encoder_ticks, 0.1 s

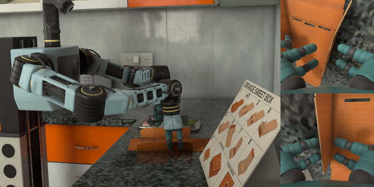R joints 70 23 -75 80 66 -90 -44, 545 -84 868, 10 1 -99, -15 99 0, 25, tips 19 -22 108, 19 20 108, -19 22 109, -19 -22 109. L joints 60 41 -64 109 74 -81 -8, 473 76 908, 13 -33 -93, -33 87 -36, 36, tips 19 26 111, 19 -26 111, -19 -26 110, -19 27 111. Torso joints 672. Base. Camera 723 -1338 1283, -23 96 -16, 97 23 -2
2846,2309,1199,2960,2802,1028,1542,25,19,-22,108,19,20,108,-19,22,109,-19,-22,109,2735,2515,1323,3286,2885,1124,1953,36,19,26,111,19,-26,111,-19,-26,110,-19,27,111,672,0,0,2048

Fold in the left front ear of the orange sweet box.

2858,2275,1200,2887,2803,1038,1500,25,19,-21,108,19,20,109,-19,22,109,-19,-22,109,2735,2514,1323,3285,2886,1124,1952,36,19,26,110,19,-27,111,-19,-26,110,-19,27,111,672,0,0,2048
